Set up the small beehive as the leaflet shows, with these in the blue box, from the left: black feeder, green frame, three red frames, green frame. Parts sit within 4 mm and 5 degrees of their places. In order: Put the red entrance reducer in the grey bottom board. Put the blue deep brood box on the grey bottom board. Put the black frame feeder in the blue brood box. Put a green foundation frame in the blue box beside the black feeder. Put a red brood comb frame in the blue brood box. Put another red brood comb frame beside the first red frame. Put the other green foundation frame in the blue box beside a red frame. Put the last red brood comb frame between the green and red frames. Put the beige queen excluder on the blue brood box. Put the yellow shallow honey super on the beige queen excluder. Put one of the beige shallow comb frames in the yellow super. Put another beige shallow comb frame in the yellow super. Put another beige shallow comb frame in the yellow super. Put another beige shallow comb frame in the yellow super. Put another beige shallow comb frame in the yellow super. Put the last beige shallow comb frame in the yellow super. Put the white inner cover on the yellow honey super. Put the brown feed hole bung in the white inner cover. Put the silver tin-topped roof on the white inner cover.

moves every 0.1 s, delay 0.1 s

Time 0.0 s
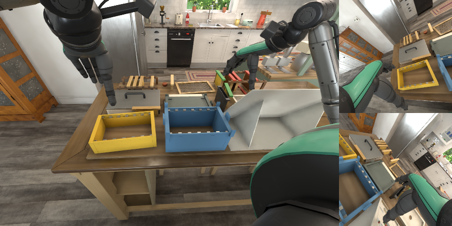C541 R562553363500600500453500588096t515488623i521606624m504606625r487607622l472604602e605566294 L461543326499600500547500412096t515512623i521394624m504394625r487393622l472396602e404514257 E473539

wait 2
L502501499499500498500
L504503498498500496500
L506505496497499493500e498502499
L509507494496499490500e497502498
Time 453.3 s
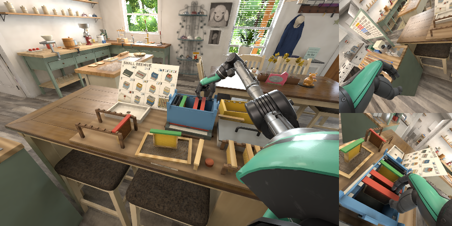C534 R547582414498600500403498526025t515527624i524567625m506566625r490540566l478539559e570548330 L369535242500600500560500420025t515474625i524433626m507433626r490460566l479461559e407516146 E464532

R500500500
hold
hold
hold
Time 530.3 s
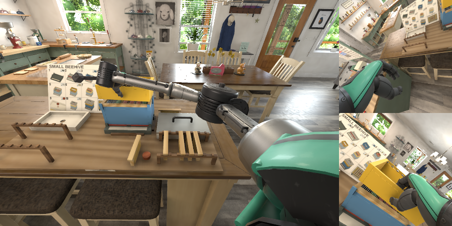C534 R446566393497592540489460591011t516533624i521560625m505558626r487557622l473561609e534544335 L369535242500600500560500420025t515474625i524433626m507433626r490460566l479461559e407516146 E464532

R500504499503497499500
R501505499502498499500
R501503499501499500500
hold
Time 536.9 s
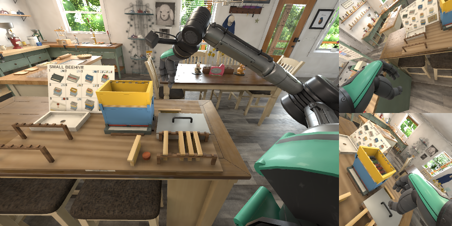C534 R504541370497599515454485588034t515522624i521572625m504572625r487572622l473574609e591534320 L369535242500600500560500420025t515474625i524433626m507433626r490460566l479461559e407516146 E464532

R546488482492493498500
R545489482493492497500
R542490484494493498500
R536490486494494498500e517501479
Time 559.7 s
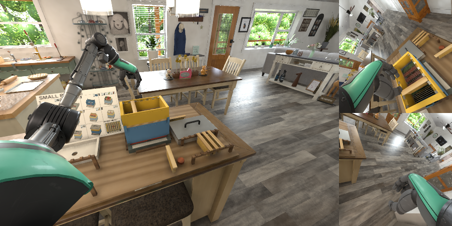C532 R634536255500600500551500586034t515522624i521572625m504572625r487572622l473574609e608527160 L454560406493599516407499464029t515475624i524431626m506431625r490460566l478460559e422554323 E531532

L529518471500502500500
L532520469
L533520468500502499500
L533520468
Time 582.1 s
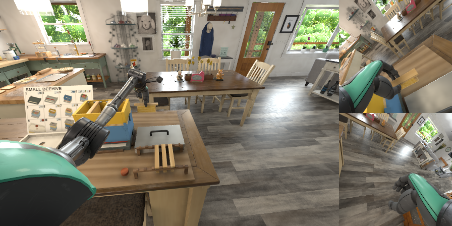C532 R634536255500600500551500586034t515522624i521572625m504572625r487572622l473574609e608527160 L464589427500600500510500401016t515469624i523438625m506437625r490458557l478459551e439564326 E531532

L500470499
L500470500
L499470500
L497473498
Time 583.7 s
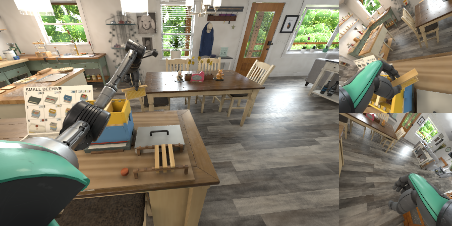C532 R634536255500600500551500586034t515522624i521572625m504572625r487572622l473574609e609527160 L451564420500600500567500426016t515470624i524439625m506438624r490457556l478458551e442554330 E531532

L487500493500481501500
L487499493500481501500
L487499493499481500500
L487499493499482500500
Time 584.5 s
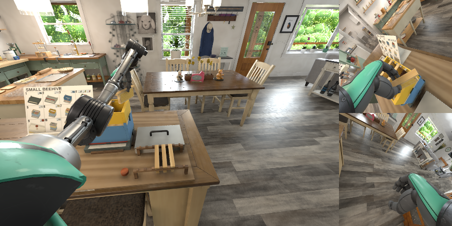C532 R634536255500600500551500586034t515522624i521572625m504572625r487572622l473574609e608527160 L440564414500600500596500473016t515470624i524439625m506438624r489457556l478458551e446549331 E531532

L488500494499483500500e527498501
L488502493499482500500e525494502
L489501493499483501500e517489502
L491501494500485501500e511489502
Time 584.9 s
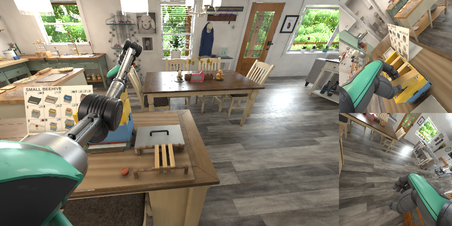C532 R634536255500600500551500586034t515522624i521572625m504572625r487572622l473574609e608527160 L435564412501600499600499499016t515470624i524439625m506438624r489457556l478458551e455547332 E531532

L494505496500491501500
L497508498
Lt502492498m500503499
L500501500
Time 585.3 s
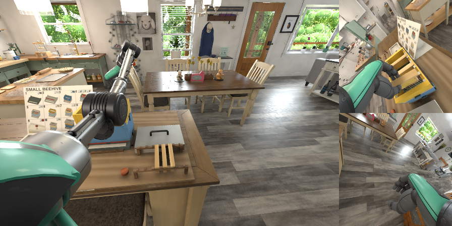C532 R634535255500600500551500586034t515522624i521572625m504572625r487572622l473574609e609527161 L433566410500600499599500510016t515470624i524439625m506438624r489457556l478458551e456547332 E531532

hold
hold
hold
L498503500501498500500
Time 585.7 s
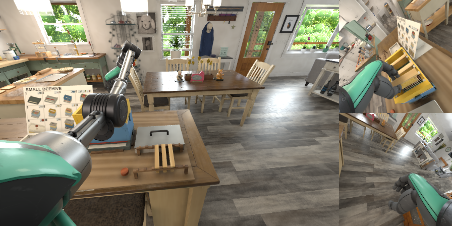C532 R634535255500600500551500586034t515522624i521572625m504572625r487572622l473574609e609527161 L433566410500600499600500510016t516469624i524438625m506438624r489457556l478458551e456547332 E531532

L497508500502496499500
L498516500
L499523500501499500500
L500525500
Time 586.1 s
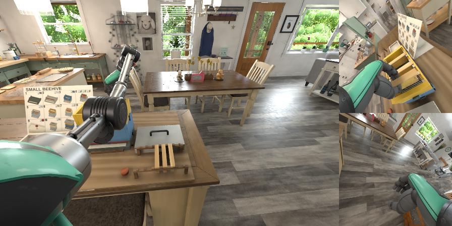C532 R634535255500600500551500586034t515522624i521572625m504572625r487572622l473574609e609527161 L432573410501600502599499513016t516469624i524438625m506438624r489457556l478458551e456551332 E531532

L500523500500499500500
L500518500
L500512499t500493498
L500506499
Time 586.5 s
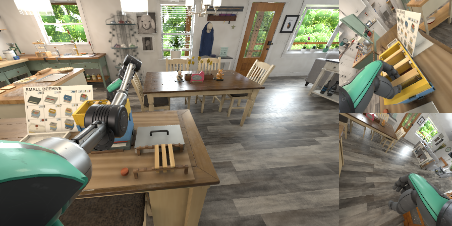C532 R634535255500600500551500586034t515522624i521572625m504572625r487572622l473574609e609527160 L432581410501600502599499514016t516469624i524438625m506438624r489457556l478458551e456556330 E531532

hold
hold
L500499500
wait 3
L500500500503500500500
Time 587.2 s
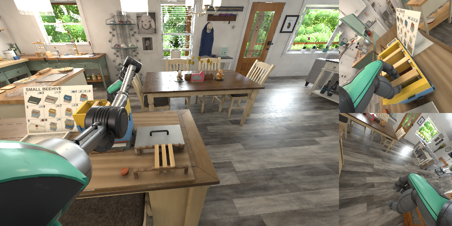C532 R634535255500600500551500586034t515522624i521572625m504572625r487572622l473574609e609527160 L432581410501600502599499514016t515469624i524438625m506438624r489457556l478458551e456556330 E531532

L500500499505500500500
hold
L500499500501500501500
hold
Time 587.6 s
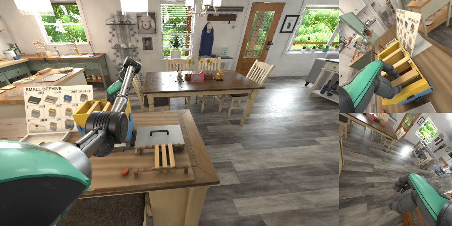C532 R634535255500600500551500586034t515522624i521572625m504572625r487572622l473574609e609527161 L432581411500600506599499514016t515469624i524438625m506438624r489457556l478458551e455560329 E531532

hold
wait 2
L501500500
hold
hold
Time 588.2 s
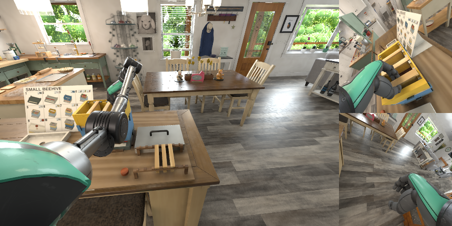C532 R634535255500600500551500586034t515522624i521572625m504572625r487572622l473574609e609527160 L432582411500600506599499514016t515469624i524438625m506438624r489457556l478458551e456559329 E531532

hold
Lt500496499i500502499m500501499
Lt500501500i500501500m500501500
Li500499500m500499500
Lt500502500i500498500m500498500
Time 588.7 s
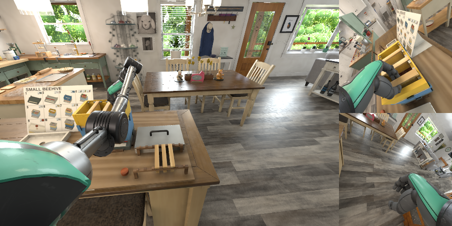C532 R634535255500600500551500586034t515522624i521572625m504572625r487572622l473574609e609527160 L432581411500600506599499514018t515470624i524438626m507437624r489457556l478458551e456560329 E531532

Lt500502500i500498500m500498500
Li500498500
Lt500503500
Lt500502500m500501500
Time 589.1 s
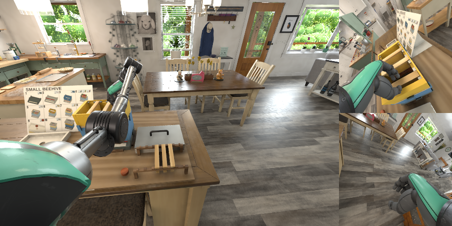C532 R634535255500600500551500586034t515522624i521572625m504572625r487572622l473574609e609527161 L432581411500600506599499514021t515472624i524435626m507435624r489457556l478458551e455559329 E531532

Lt500501500i500498500m500500501r500502502l500501502
Lm500499501r500502504l500502504
L499499499r500501503l500501503
Lr500500502
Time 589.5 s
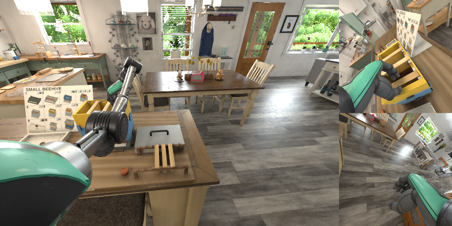C532 R634535255500600500551500586034t515522624i521572625m504572625r487572622l473574609e609527160 L432581411500600506599499514024t515473624i524433626m507434625r490459559l478460554e455560329 E531532

L500499500m500499500r500500502l501500502
L500498500
L500492500r500500502l501502504
L500484500r500500502
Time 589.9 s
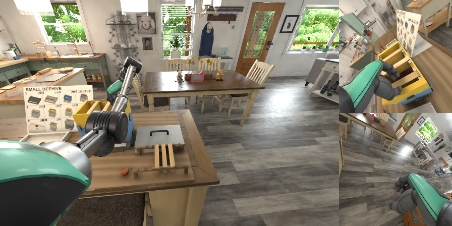C532 R634535255500600500551500586034t515522624i521572625m504572625r487572622l473574609e609527160 L432580411500600506599499514024t515473624i524433626m507434625r490459561l478460556e455559330 E531532

L500480500r500500502l501501503
L500482500r500500502
L500488500r500500502l500500502
L499495499r500500502l500500501
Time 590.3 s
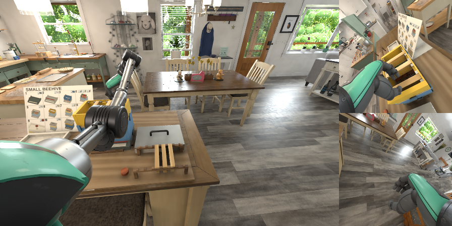C532 R634535255500600500551500586034t515522624i521572625m504572625r487572622l473574609e609527161 L432573411500600506599499514024t515473624i524433626m507434625r490459564l479461559e456555331 E531532

L499498500
Lr500500501
Lr500501501
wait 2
L501507500499502499500
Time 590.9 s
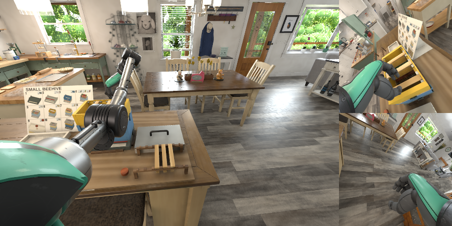C532 R634535255500600500551500586034t515522624i521572625m504572625r487572622l473574609e609527160 L432572411500600506599499514024t515473624i524433626m507434625r490460566l478461559e456554331 E531532

L501514500497503499500
L501516501496503500500
L501515501497502500500
L501512500
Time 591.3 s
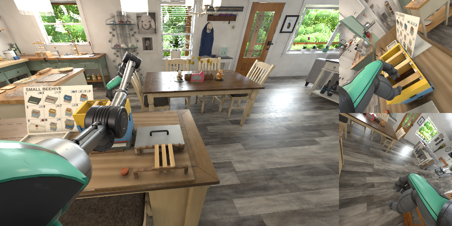C532 R634535255500600500551500586034t515522624i521572625m504572625r487572622l473574609e609527161 L433578411501600502599499510024t515473624i524433626m507434625r490460566l478461559e456556330 E531532

L500509500
L500504500
hold
hold
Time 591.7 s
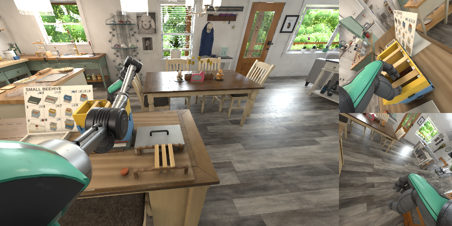C532 R634535255500600500551500586034t515522624i521572625m504572625r487572622l473574609e609527161 L433581411501600501599499510024t515473624i524433626m507434625r490460566l478461559e456557330 E531532

Lt500499501i500504500m500503500
Lt500497501i500506500m500505500
Lt500496500
Lt500499500i499502500m500501500
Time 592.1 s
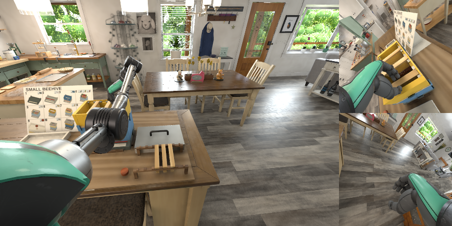C532 R634535255500600500551500586034t515522624i521572625m504572625r487572622l473574609e609527160 L433581411501600501599499510018t515471625i524438626m507438625r490460566l478461559e456557330 E531532

Lt500495499i499503499m500502499r500500499l501499499
Lt500498500i500501500m500501500r500500501l501500500
Li500502500r501500500
Lt500497499i500501500m500502500r500500498l500500499
Lt500499500i500499500m499500500r500499500l500500501
Lr500500501
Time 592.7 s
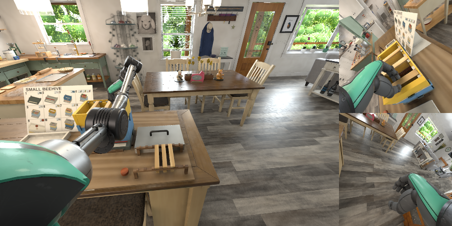C532 R634535255500600500551500586034t515522624i521572625m504572625r487572622l473574609e609527160 L433581411501600501599499510011t515466624i524440625m506440625r490460565l479461559e456557330 E531532

Lm500499500l500500501
Lt500501500
L499500500
L498501500
L498502499
L498502499
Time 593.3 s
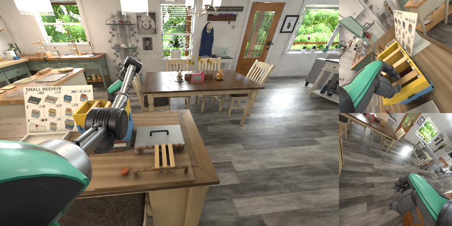C532 R634535255500600500551500586034t515522624i521572625m504572625r487572622l473574609e609527161 L432581411501600501599499510013t515467624i524439625m506439625r490460566l479461560e455558330 E531532

L498501500
L498500500
L499500500
hold
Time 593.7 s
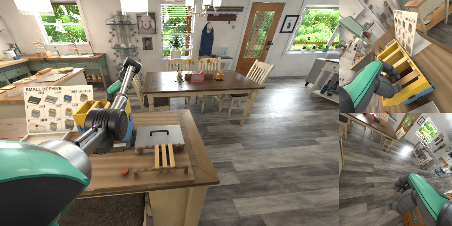C532 R634535255500600500551500586034t515522624i521572625m504572625r487572622l473574609e609527160 L432582411501600502599499510013t515467624i524439625m506439625r490460566l479461560e455558330 E531532

L502500500
L503500500
L503500500
L503499500
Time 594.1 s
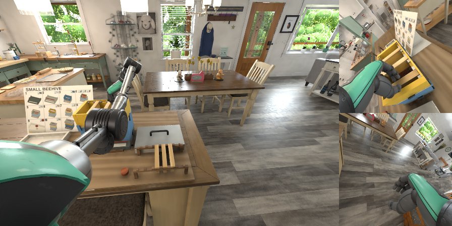C532 R634535255500600500551500586034t515522624i521572625m504572625r487572622l473574609e609527160 L432582411501600502599499510013t515467624i524439625m506439625r490460566l479461560e455558330 E531532

hold
hold
L499500500t499501501
L498500500
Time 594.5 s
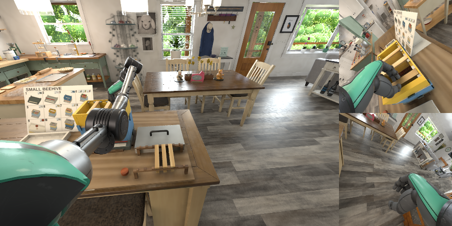C532 R634535255500600500551500586034t515522624i521572625m504572625r487572622l473574609e609527161 L433582411501600502599499510012t515466624i524439625m506439625r490460566l479461560e456558330 E531532

Lt499502501
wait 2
L500499500t500507500i500495500m500495500
L500498500t500509500i500494500m500494500
L500498500t500510500
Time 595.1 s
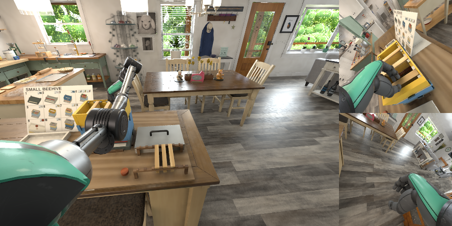C532 R634535255500600500551500586034t515522624i521572625m504572625r487572622l473574609e609527161 L432582411501600502599499510016t515468624i524437625m506437625r490460566l479461560e455557330 E531532

L500498500t500509500
L501497500t500504500
L500495500t500499500
L500491500t500496500
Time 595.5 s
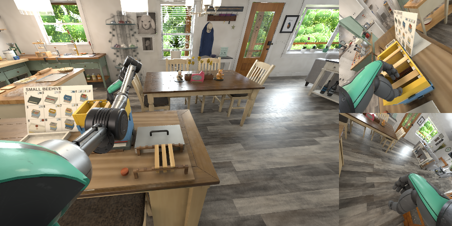C532 R634535255500600500551500586034t515522624i521572625m504572625r487572622l473574609e609527160 L432581411501600501599499510029t515477624i524433625m506433625r490460566l479461560e455557330 E531532

L499487500
L499487499
L500490499
L500494500
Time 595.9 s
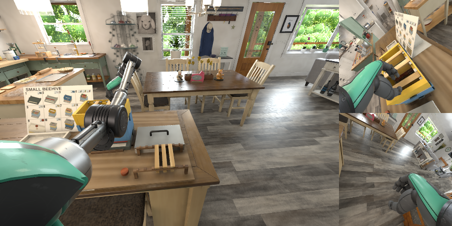C532 R634535255500600500551500586034t515522624i521572625m504572625r487572622l473574609e609527161 L432576410501600501599499510025t515473624i524433625m506433625r490460566l479461560e456554331 E531532

hold
hold
hold
hold
L500489500m500501500
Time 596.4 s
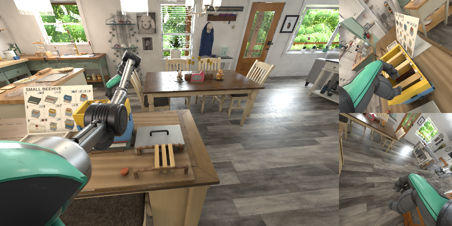C532 R634535255500600500551500586034t515522624i521572625m504572625r487572622l473574609e609527160 L432575411501600502599499510025t515473624i524433625m506433625r490460566l479461560e456554331 E531532

L501479500
L500478500
L500484499
L500491499
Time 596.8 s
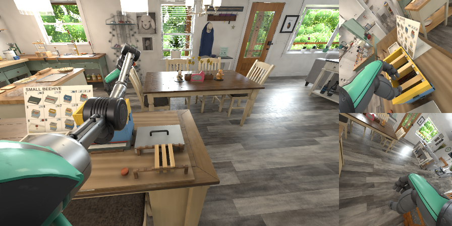C532 R634535255500600500551500586034t515522624i521572625m504572625r487572622l473574609e609527161 L432567410501600501599499510025t515473624i524433625m506434625r490460566l479461560e456549332 E531532

L500497500
hold
hold
hold
B498502498
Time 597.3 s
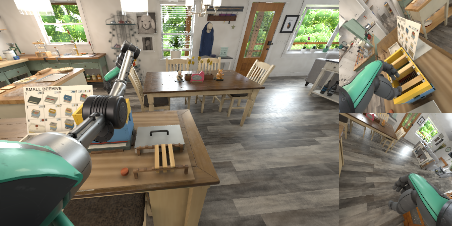C532 R634535255500600500551500586034t515522624i521572625m504572625r487572622l473574609e609527160 L432566410501600501599499510025t515473624i524433625m506434625r490460566l479461560e456548332 E531532

B494507496
B490512493
B486516489
B481521486
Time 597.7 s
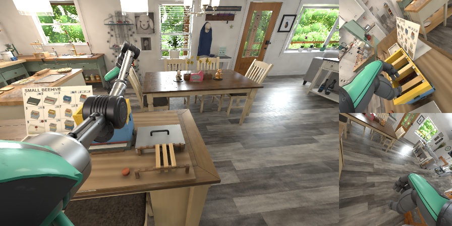C532 R634536255500600500551500586034t515522624i521572625m504572625r487572622l473574609e608527160 L432566410501600501599499510025t515473624i524433625m506434625r490460566l479461560e455548332 E531532

B478525484
B475529482
B472532479
B470534478
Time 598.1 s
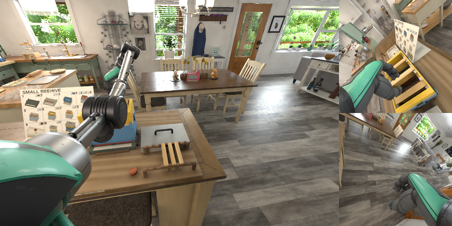C532 R634536255500600500551500586034t515522624i521572625m504572625r487572622l473574609e608527160 L432566410501600501599499510025t515473624i524433625m506434625r490460566l479461560e455548332 E531532

B469536477
B468538476
B468538475
B468537476
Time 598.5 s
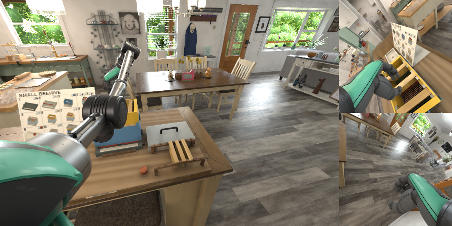C532 R634535255500600500551500586034t515522624i521572625m504572625r487572622l473574609e609527161 L432566410501600502599499510025t515473624i524433625m506434625r490460566l479461560e456548332 E531532

B468537477
B470535478
B472533479
B474530481
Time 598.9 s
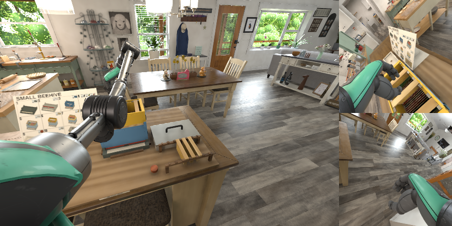C532 R634535255501600500551500586034t515522624i521572625m504572625r487572622l473574609e609527161 L432566410501600502599499510025t515473624i524433625m506434625r490460566l479461560e456548332 E531532

B477527483
B480522485
B484518488
B488514491
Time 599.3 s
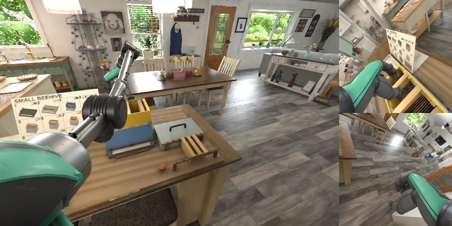C532 R634535255501600500551500586034t515522624i521572625m504572625r487572622l473574609e609527161 L432566410501600502599499510025t515473624i524433625m506434625r490460566l479461560e457548332 E531532

B492509494
hold
hold
hold
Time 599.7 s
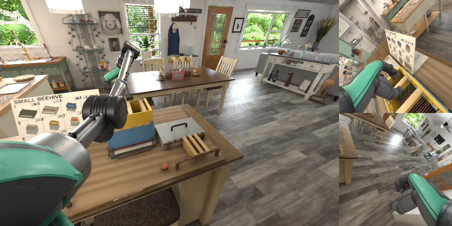C532 R634535255501600500551500586034t515522624i521572625m504572625r487572622l473574609e609527161 L432566410501600502599499510025t515473624i524433625m506434625r490460566l479461560e456548332 E531532

hold
hold
hold
hold
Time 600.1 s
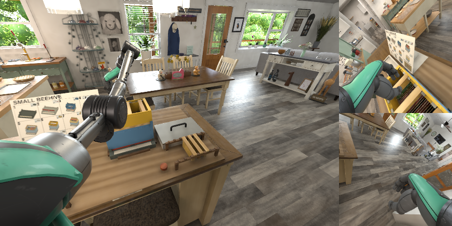C532 R634535255500600500551500586034t515522624i521572625m504572625r487572622l473574609e609527161 L432566410501600501599499510025t515473624i524433625m506434625r490460566l479461560e456548332 E531532

hold
hold
L507499499500504500500e505508498
L512498497500509500500e510516497
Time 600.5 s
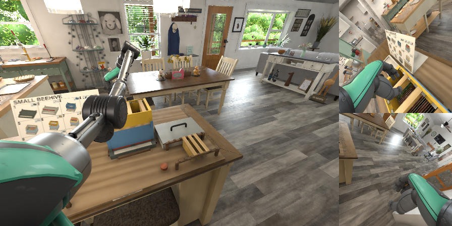C532 R634535255500600500551500586034t515522624i521572625m504572625r487572622l473574609e609527160 L433566410501600501600499508025t515473624i524433625m506434625r490460566l479461560e457549332 E531532

L517498495500513500500e513522494
L521497494500516500500e512523493
L524497494500518500500e510522493
L524497494500519500500e511520492
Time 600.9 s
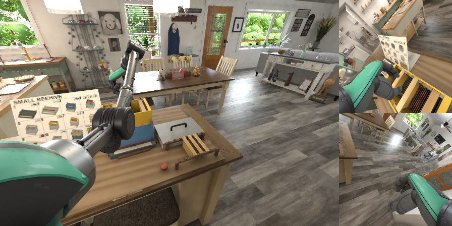C532 R634535255500600500551500586034t515522624i521572625m504572625r487572622l473574609e609527161 L442565408501600501599499485025t515473624i524433625m506434625r490460566l479461560e462559329 E531532

L524497494500518500500e511518492
L524497494500518500500
L524498494500518500500
L524497494500518500500
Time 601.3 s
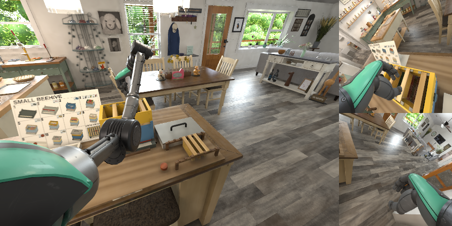C532 R634535255500600500551500586034t515522624i521572625m504572625r487572622l473574609e609527161 L453564406501600501591499458025t515473624i524433625m506434625r490460566l479461560e466566326 E531532

L524497494500518500500
L524497494500518500500
L524497494500518500500
L524497494500518500500
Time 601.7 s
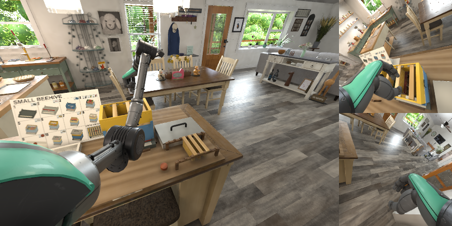C532 R634535255500600500551500586034t515522624i521572625m504572625r487572622l473574609e609527161 L464562403501600501576500435025t515473624i524433625m506434625r490460566l479461560e468570324 E531532

L524497494500518500500
L524497494500519500500
L524497494500519500500
L523497494500518499500
